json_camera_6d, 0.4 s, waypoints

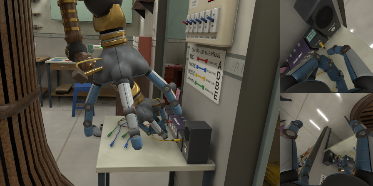R -17 64 523, 21 94 28, -10 -27 96, 195, tips 0 -110 179, 109 0 179, 0 109 179, -109 0 179. L 105 172 900, 60 76 23, 3 26 -96, 25, tips 0 17 171, -27 0 110, 0 -28 179, 15 0 140. Base. Camera 1248, 4 -96 -26
{"right": {"position": [-0.017, 0.064, 0.523], "rotation": [-0.973, 0.228, -0.033, -0.096, -0.270, 0.958], "gripper": 0.195, "thumb": [0.000, -0.110, 0.179], "index": [0.109, 0.000, 0.179], "middle": [0.000, 0.109, 0.179], "ring": [-0.109, 0.000, 0.179]}, "left": {"position": [0.105, 0.172, 0.900], "rotation": [0.796, -0.590, -0.133, 0.033, 0.263, -0.964], "gripper": 0.025, "thumb": [0.000, 0.017, 0.171], "index": [-0.027, 0.000, 0.110], "middle": [0.000, -0.028, 0.179], "ring": [0.015, 0.000, 0.140]}, "base": [0.000, 0.000, 0.000]}

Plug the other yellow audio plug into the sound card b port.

{"right": {"position": [-0.017, 0.064, 0.523], "rotation": [-0.973, 0.228, -0.033, -0.096, -0.269, 0.958], "gripper": 0.195, "thumb": [0.000, -0.110, 0.179], "index": [0.109, 0.000, 0.179], "middle": [0.000, 0.109, 0.179], "ring": [-0.109, 0.000, 0.179]}, "left": {"position": [0.048, 0.118, 0.903], "rotation": [0.865, -0.307, -0.397, -0.335, 0.236, -0.912], "gripper": 0.024, "thumb": [0.000, 0.015, 0.166], "index": [-0.026, 0.000, 0.113], "middle": [0.000, -0.028, 0.179], "ring": [0.021, 0.000, 0.128]}, "base": [0.000, 0.000, 0.000]}
